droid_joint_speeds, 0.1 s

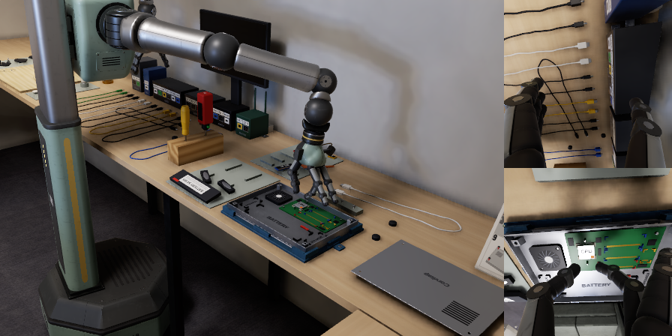R joints 88 66 -114 37 -81 15 139, 395 -734 853, -16 -1 -99, 21 -98 -2, 22, tips 0 -21 145, 23 100 131, 0 19 147, -23 103 129. L joints 139 78 -137 134 -85 7 -38, 357 377 965, 0 0 -100, 100 0 0, 126, tips 0 76 145, 23 -74 147, 0 -74 147, -23 -74 147. Torso joints 728. Base. Camera -400 -1792 1532, 46 78 -42, 87 -50 2

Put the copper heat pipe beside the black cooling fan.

[0.09, 0.05, 0.04, 0.25, -0.04, -0.14, 0.01, 0.81, 0.000, -0.024, 0.000, 0.000, 0.000, 0.000, 0.000, 0.020, 0.004, 0.000, 0.000, 0.000, 0.00, 0.00, 0.00, 0.00, 0.00, 0.00, 0.00, 0.00, 0.000, 0.000, 0.000, 0.000, 0.000, 0.000, 0.000, 0.000, 0.000, 0.000, 0.000, 0.000, 0.001, 0.000, 0.000, 0.00]
